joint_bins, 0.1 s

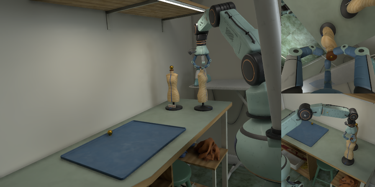R joints 53 41 55 6 76 8, 385 -510 279, 1 -5 -100, 47 -88 5, 30, tips 0 -22 131, 21 11 132, -21 11 132. Torso joints 265. Base. Camera -126 884 419, 58 -79 -19, -81 -58 -9

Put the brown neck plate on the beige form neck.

128 128 129 128 127 128 47 128 128 128 128 128 128 128 128 128 128 128 128 128
